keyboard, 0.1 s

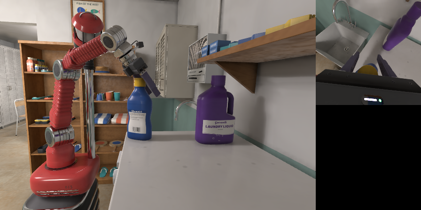R -23 55 774, 55 78 31, 50 -1 -87, 70. Camera 1360, 0 14 99, 100 -3 0

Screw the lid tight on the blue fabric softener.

> a1 f2 w4 q4 j1
